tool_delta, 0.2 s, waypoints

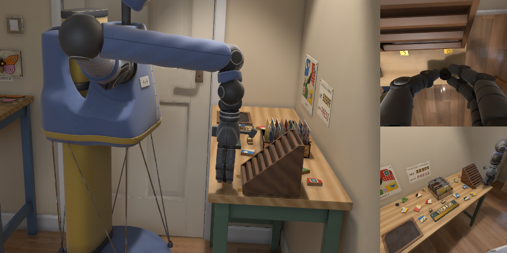R 129 551 1368, -1 100 0, -16 0 -99, 15, tips 0 -19 176, 15 19 178, -15 18 178. Base. Camera 1414, 1 28 96, 100 -3 0

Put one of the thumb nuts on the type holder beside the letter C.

R497466466500500486485t500507497i500493498m500493497 B500500500
